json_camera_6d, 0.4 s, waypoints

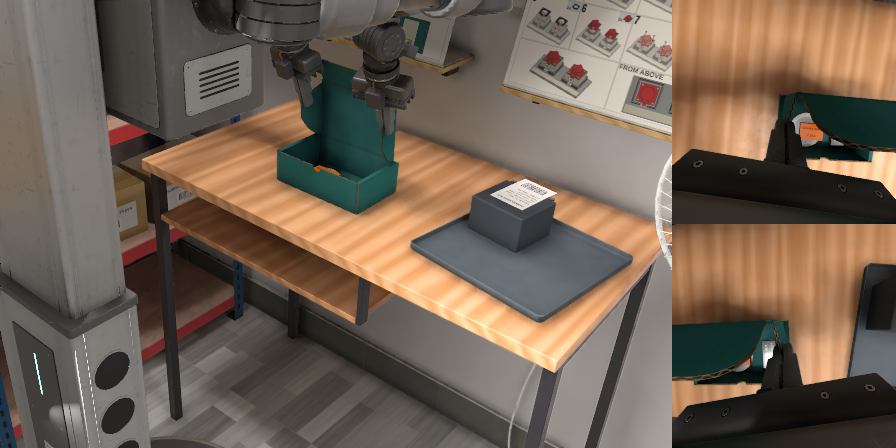R 100 -193 1550, 11 69 72, 87 28 -40, 2. L -64 -265 1656, 18 72 67, 68 41 -61, 2. Base. Camera 1584, 5 -86 -51
{"right": {"position": [0.100, -0.193, 1.550], "rotation": [0.476, -0.671, 0.568, 0.873, 0.278, -0.402], "gripper": 0.002}, "left": {"position": [-0.064, -0.265, 1.656], "rotation": [0.710, -0.567, 0.417, 0.681, 0.406, -0.609], "gripper": 0.002}, "base": [0.000, 0.000, 0.000]}

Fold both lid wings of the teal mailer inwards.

{"right": {"position": [0.078, -0.176, 1.550], "rotation": [0.628, -0.702, 0.337, 0.737, 0.397, -0.547], "gripper": 0.000}, "left": {"position": [-0.068, -0.240, 1.645], "rotation": [0.500, -0.758, 0.418, 0.834, 0.293, -0.467], "gripper": 0.000}, "base": [0.000, 0.000, 0.000]}
